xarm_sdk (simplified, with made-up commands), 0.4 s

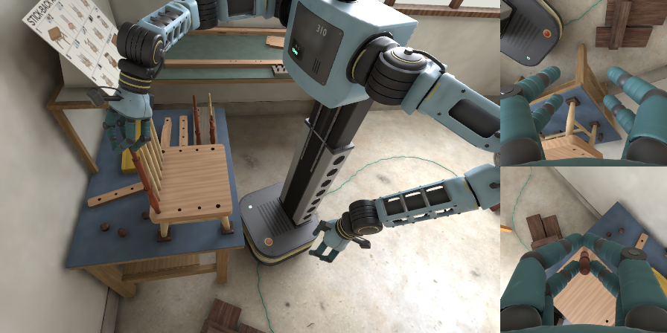R 635 62 1159, 42 24 -87, 50 -87 0, 0, tips 19 -7 130, 19 6 131, -19 13 132, -19 -11 132. L 198 381 864, 15 -15 -98, 71 71 0, 50, tips 19 33 131, 19 -33 131, -19 -33 131, -19 33 131. Base. Camera 580 531 1595, -33 -54 -77, -90 43 9
right.set_servo_cartesian([634.9, 61.7, 1158.7, -179.8, -29.1, 29.6])
right.set_gripper_position(0)
right.move_thumb(18.6, -7.4, 130.3)
right.move_index(18.6, 5.9, 130.6)
right.move_middle(-18.6, 13.3, 131.6)
right.move_ring(-18.6, -10.6, 131.5)
left.set_servo_cartesian([197.7, 381.1, 863.8, -179.9, 12.0, 135.0])
left.set_gripper_position(377)
left.move_thumb(18.6, 33.1, 131.3)
left.move_index(18.6, -32.7, 131.3)
left.move_middle(-18.6, -32.7, 131.3)
left.move_ring(-18.6, 32.7, 131.3)
base.move(0.0, 0.0, 0.0)

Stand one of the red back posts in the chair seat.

right.set_servo_cartesian([634.7, 59.5, 1157.1, -179.8, -29.0, 29.6])
right.move_thumb(18.6, -6.0, 129.3)
right.move_index(18.6, 3.1, 129.2)
right.move_middle(-18.6, 6.5, 129.2)
right.move_ring(-18.6, -3.4, 129.3)
left.set_servo_cartesian([197.7, 381.0, 863.7, -179.9, 12.0, 135.0])
left.set_gripper_position(376)
left.move_thumb(18.6, 33.3, 131.4)
left.move_index(18.6, -32.9, 131.3)
left.move_middle(-18.6, -32.9, 131.3)
left.move_ring(-18.6, 32.9, 131.3)
base.move(-0.1, -0.1, 0.0)
